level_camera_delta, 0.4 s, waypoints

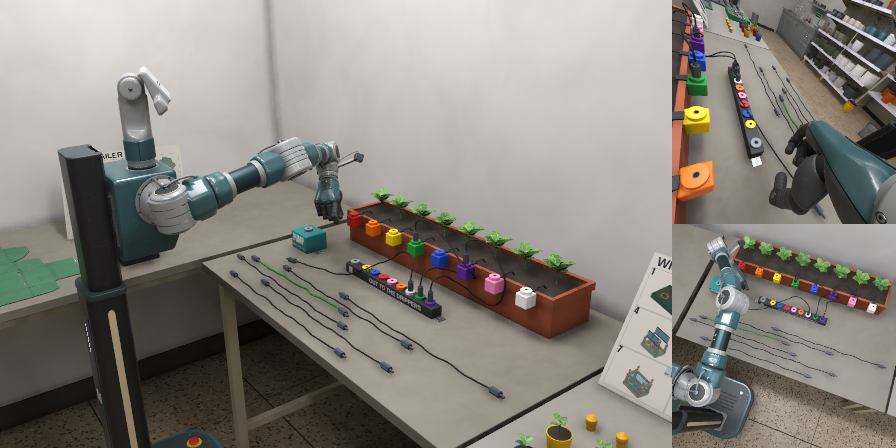R -16 705 1879, 18 98 -7, -16 -4 -99, 17, tips 17 25 106, 17 69 108, 7 44 74, -10 41 66, -22 39 60. Base. Camera 836, -1 35 94, 100 4 0

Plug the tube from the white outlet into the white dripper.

R412533507514517555501t500500500i500500500m500500499r500500500l500500499 B500500500
